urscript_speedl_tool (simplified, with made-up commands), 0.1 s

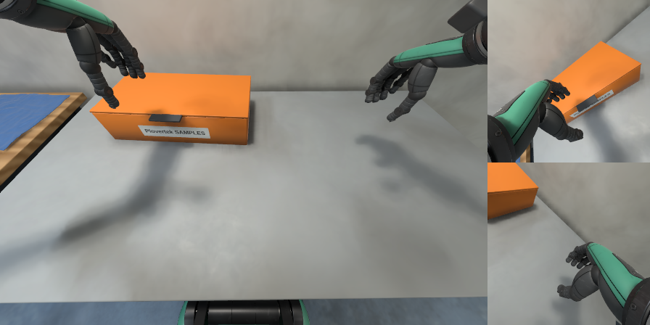R 299 207 307, 0 100 -1, -14 1 99, 52, tips 14 14 124, 21 80 125, 4 80 125, -13 81 121, -28 83 109. L -216 153 292, 1 100 3, -7 3 -100, 80, tips 15 0 124, 21 -94 126, 4 -94 125, -13 -94 122, -27 -94 107. Base. Head 0 38. Camera 368, 0 80 60, 100 0 0

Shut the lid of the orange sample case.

right: speedl(in_tool([0.000, 0.000, 0.000, 0.00, 0.00, 0.00]), a=5)
right: rq_move(118)
right: set_thumb([0.000, 0.000, 0.000])
right: set_index([0.000, 0.000, 0.000])
right: set_middle([0.000, 0.000, 0.000])
right: set_ring([0.000, 0.000, 0.000])
right: set_little([0.000, 0.000, 0.000])
left: speedl(in_tool([-0.002, 0.013, -0.029, -0.12, -0.01, 0.01]), a=5)
left: rq_move(44)
left: set_thumb([0.000, 0.000, 0.000])
left: set_index([0.000, 0.000, 0.000])
left: set_middle([0.000, 0.000, 0.000])
left: set_ring([0.000, 0.000, 0.000])
left: set_little([0.000, 0.000, 0.000])
set_base([0.000, 0.000, 0.00])
set_head([0.00, 0.00])
